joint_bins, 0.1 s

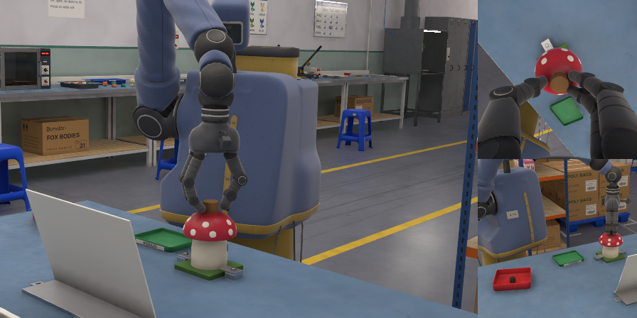R joints 151 -13 -135 101 -18 48 -100, 630 234 955, 0 0 -100, 66 -75 1, 37, tips 0 -30 177, 15 29 179, -15 29 178. Torso joints 458. Camera 1955 883 1309, -90 -40 -17, -41 91 3

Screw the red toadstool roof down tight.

126 129 129 128 126 128 115 42 128 129 128 128 127 128 128 127 128 129
